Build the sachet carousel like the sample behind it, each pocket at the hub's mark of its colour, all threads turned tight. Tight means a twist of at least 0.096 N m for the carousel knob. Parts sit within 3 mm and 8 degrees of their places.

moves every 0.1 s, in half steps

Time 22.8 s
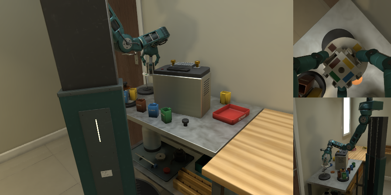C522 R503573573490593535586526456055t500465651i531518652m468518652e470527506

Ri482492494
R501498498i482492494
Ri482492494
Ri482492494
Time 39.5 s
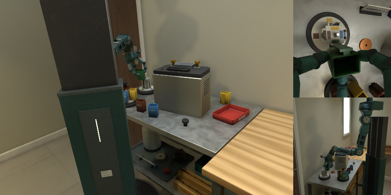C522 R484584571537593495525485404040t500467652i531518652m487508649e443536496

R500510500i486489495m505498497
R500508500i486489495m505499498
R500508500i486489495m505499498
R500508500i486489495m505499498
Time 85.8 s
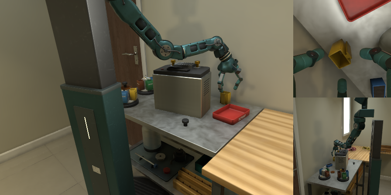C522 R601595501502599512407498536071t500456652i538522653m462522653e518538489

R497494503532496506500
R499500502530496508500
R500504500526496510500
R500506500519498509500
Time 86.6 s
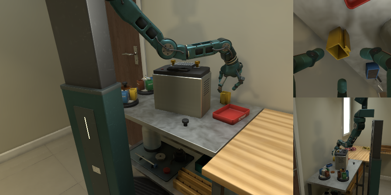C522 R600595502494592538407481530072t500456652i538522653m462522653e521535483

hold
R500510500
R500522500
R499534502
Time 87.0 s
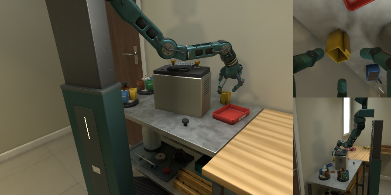C522 R600598502494592538407481530072t500456652i538522653m462522653e522535483

R499544502500498500500
R500546500
R500542500500500500500
R500530500
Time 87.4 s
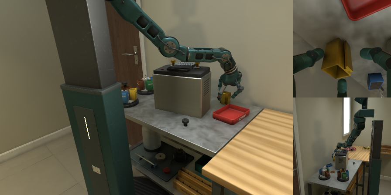C522 R600607502493592538407480530072t500456652i538522653m462522653e524533483

R500518500
hold
hold
hold
Rt500503500i497498500m503498500
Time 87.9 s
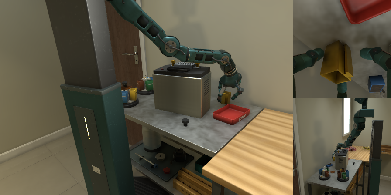C522 R600609502493592538407481530072t500456652i538522653m462522653e524533483

Rt500508500i492496500m508496500
Rt500512500i489494500m511494500
Rt500512500i489494500m511494500
Rt500505501i489494500m504497500
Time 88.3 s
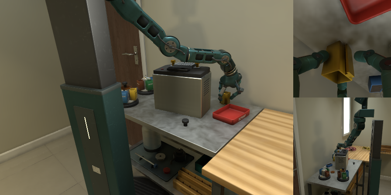C522 R600609502493592538406481530052t500465653i527516653m468518654e524533483

Rt500502499i498499499m504498498
Rt500506497i495497497m510494496
Rt500511496i492495495m515491494
Rt500513496i490494495m516491494
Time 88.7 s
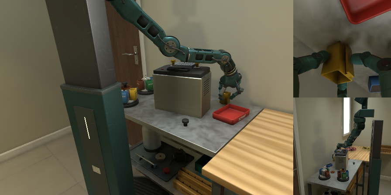C522 R600609502493592538406481530046t500465652i521512650m470517652e524533483

Ri493496497m515491495
hold
hold
R500494500
R500484500
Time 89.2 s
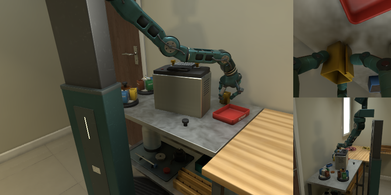C522 R600608502493592538407481530046t500465652i521512650m470517652e524533483

R501468496500506503500
R504454490500516506500
R510444479501536508500
R514440472501552514500
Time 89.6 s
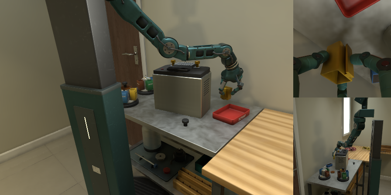C522 R601600500495592539412477542046t500465652i521512650m470517652e523534482

R516444469501560517500
R518448470502562515500
R517456472504562517500i495496498m514491495
R515458473504562517500i495496498m514490495
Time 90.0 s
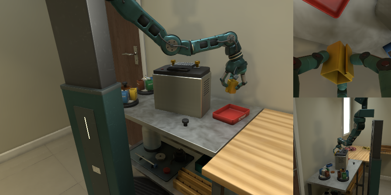C522 R605588494503591542443467575046t500465652i521512650m470517652e527531482

R515464476505562518500i495496498m514490496
R513468479507562517500t500513496i495496498m513490496
R513470482508562515500i495496498m513490496
R512474486508560515500i495496498m513490495
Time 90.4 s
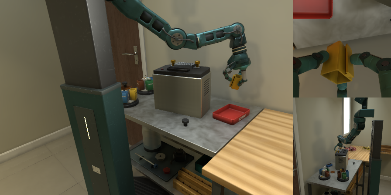C522 R608581489512589543487459590046t500465652i521512650m470517652e533524480

R512478489511560515500i495496498m513490495
R509482492512562513500i495496498m513490495
R508486497512562513500i495496498m513490495
R508490499514560512500i495496498m513490495
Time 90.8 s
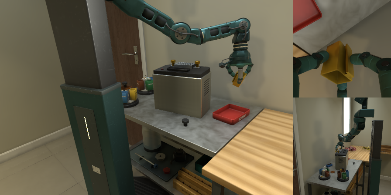C522 R610577487523588543531452582046t500465652i521512650m470517652e537519479

R506494502515560513500i495495498m513490495
R505496504518560513500i495495498m513490495
R503500505519560511500i495495497m513489495
R500504506521558513500i495495497m513489495
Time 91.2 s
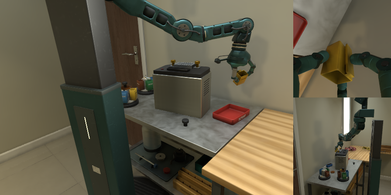C522 R612577488534585541567448553046t500465652i521512650m470517652e538517477

R498506509521558516500i495495497m513489495
R498506511522558517500i496495498m513489495
R495508512524556515500i496495498m513489495
R495510509525556517500i496495498m513489495
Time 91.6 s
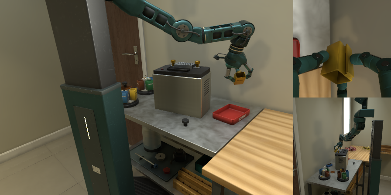C522 R612578490541583538587452511046t500465652i521512650m470517652e537518475

R491510508524556521500i496495498m513489495
R489508506524554524500i496495498m512489495
R488508505526554525500i496495498m512489496
R486510504524554527500i496495498m512489496
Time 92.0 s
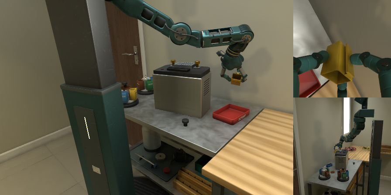C522 R610580492543583536589469466046t500465652i521512650m470517652e535520473

R486508504523552528500i496495498m512489496
R486508501523550531500i496495498m512488495
R484510500522550533500i496495498m512488495
R484510500519550533500i496495498m512488495
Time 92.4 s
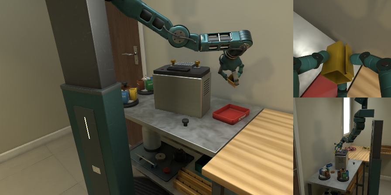C522 R606582492537586535573497432046t500465652i521512650m470517652e534522470

R487508499519552533500i496495498m512488495
R489508498518552534500i496495498m512488495
R487512497515550534500i496495498m512488496
R490512496512550535500i496495498m512488496
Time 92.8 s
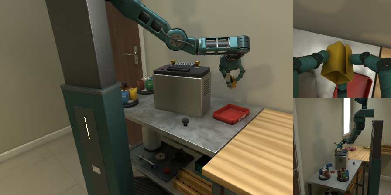C522 R604584492527590534540521411046t500465652i521512650m470517652e531525469

R493512496511552536500i496495498m512488496
R495514496509552535500i496495498m512488495
R498516496508554533500i496495498m512488495
R501516496507554535500t500514496i496495498m512488495
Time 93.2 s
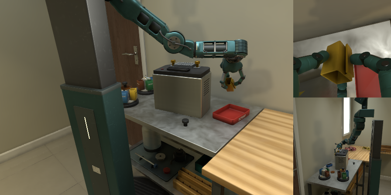C522 R602587491516593532496533406046t500465652i521512650m470517652e529528468

R501518498504554535500i497495498m512488495
R503520500502552534500t500513496i497495498m512488495
R500524503499552534500i497495498m512488495
R498524506498554536500i497495498m512488495
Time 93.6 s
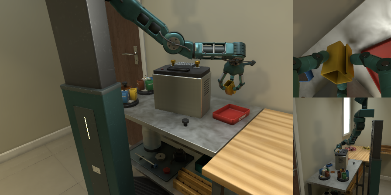C522 R602592491503595530452528417046t500465652i521512650m470517652e528528470

R492528512497554534500i497495498m512488495
R487532515495554533500i497495498m512488495
R479536521492552533500i497495498m512488495
R471538528491550535500i497495498m512488495
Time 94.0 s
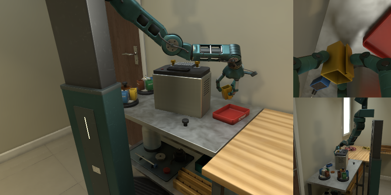C522 R599599494490595528418508443046t500465652i521512650m470517652e527531474

R464536532491546532500i497495498m512488495
R461534532491538529500i497495498m512488495
R466526526493528520500i497495498m512488495
R477518517497518513500i497495498m512488495
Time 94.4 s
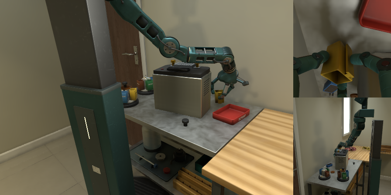C522 R591606500478594527406487468046t500465652i521512650m470517652e523534480

R486510509498508506500i497495498m512488495
Ri497495499m512488496
Ri497495499m512487496
Ri497495498m512487495
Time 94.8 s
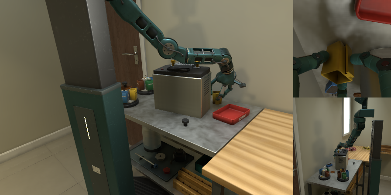C522 R590607501477594527405484472046t500465652i521512650m470517653e522535481

Ri497495498m512487495
R500502500i497495498m512487495
R500506500i497495498m512487495
R500506500502502501500i497495498m512487495
